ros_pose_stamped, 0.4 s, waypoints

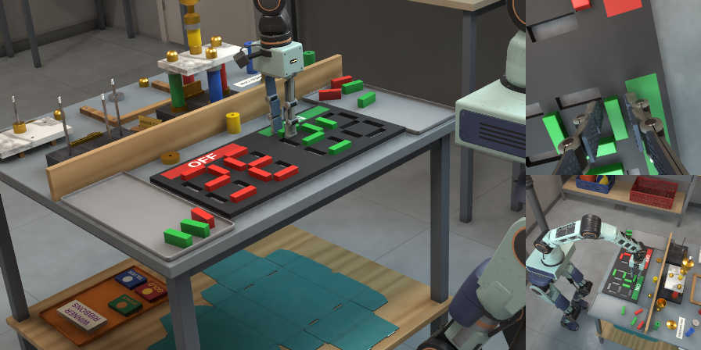R 549 141 40, 0 -1 -100, 100 -2 0, 30. Base. Camera -705 1305 750, 68 -59 -43, -68 -72 -8
pose: {position: {x: 0.5488, y: 0.1413, z: 0.0400}, orientation: {x: 0.715, y: 0.699, z: -0.004, w: 0.003}}
gripper: {position: 0.0303}
base: {forward: 0.0000, left: 0.0000, turn_left: 0.000}

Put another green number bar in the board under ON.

pose: {position: {x: 0.5488, y: 0.1397, z: 0.0553}, orientation: {x: 0.715, y: 0.699, z: -0.003, w: 0.004}}
base: {forward: 0.0000, left: 0.0002, turn_left: 0.000}
